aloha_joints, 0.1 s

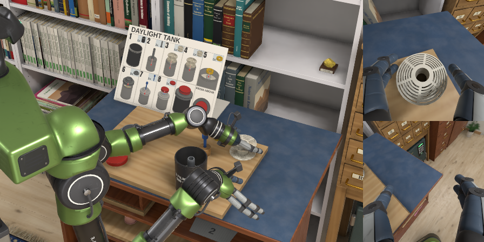R joints 13 -1 133 32 -80 92, 571 -299 141, 69 -31 -66, -41 -91 0, 124, tips 0 -71 145, 12 70 146, -12 70 147. L joints -18 39 58 41 -48 68, 831 -54 60, 78 -7 -62, -9 -100 0, 104, tips 0 61 145, 12 -59 147, -12 -60 147. Torso joints 570. Camera -373 -1104 1313, 53 61 -59, 75 -66 -1
[-0.314, 0.678, 1.019, 0.722, -0.844, 1.194, 0.82, 0.000, 0.061, 0.145, 0.012, -0.059, 0.147, -0.012, -0.060, 0.147, 0.231, -0.009, 2.315, 0.553, -1.392, 1.610, 0.98, 0.000, -0.071, 0.145, 0.012, 0.070, 0.146, -0.012, 0.070, 0.147, 0.570]

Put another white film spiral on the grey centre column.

[-0.312, 0.676, 1.012, 0.729, -0.837, 1.183, 0.82, 0.000, 0.061, 0.145, 0.012, -0.059, 0.147, -0.012, -0.060, 0.147, 0.231, -0.009, 2.315, 0.554, -1.392, 1.610, 0.98, 0.000, -0.071, 0.145, 0.012, 0.070, 0.146, -0.012, 0.070, 0.146, 0.570]
